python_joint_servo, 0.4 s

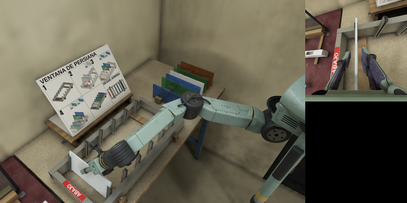R joints -36 99 -93 65 -121 77 96, 595 687 99, 57 36 -74, 26 -93 -26, 30. Torso joints 618. Camera 67 791 890, 58 -47 -67, -62 -78 2
arm.servo_j([-0.633, 1.724, -1.624, 1.138, -2.110, 1.339, 1.674])
arm.gripper.move(0.030)
torso.move(0.618)

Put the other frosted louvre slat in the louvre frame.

arm.servo_j([-0.517, 1.822, -1.548, 1.262, -2.032, 1.425, 1.633])
